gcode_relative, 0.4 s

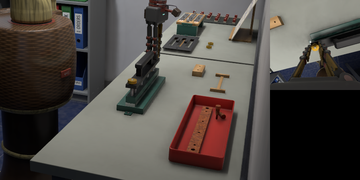R 511 150 118, 0 0 -100, -3 -100 0, 28. Base. Camera 1202 -1258 574, -45 82 -36, 87 49 5

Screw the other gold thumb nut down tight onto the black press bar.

G91 G1 X0.1 Y0.2 Z0.3 A0.1 B0.0 C-49.7 S18.1
